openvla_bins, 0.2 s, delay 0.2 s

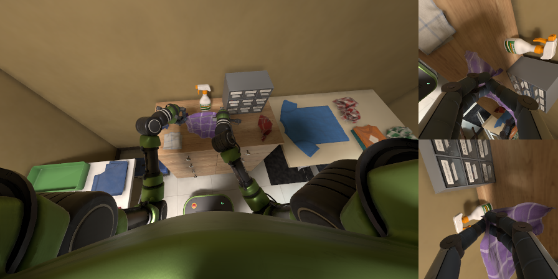R 63 -129 748, 2 -32 95, -3 95 32, 0, tips 0 -5 146, 12 3 148, -12 3 147. L -136 -117 739, 28 -1 96, 45 -88 -15, 0, tips 0 5 145, 12 -5 147, -12 -3 147. Base. Camera 1015, 0 -46 -89

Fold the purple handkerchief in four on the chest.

126 117 148 114 128 128 0 128 128 128 128 128 128 128 128 128 127 117 148 119 122 129 0 128 128 128 128 128 128 128 128 128 128 128 128
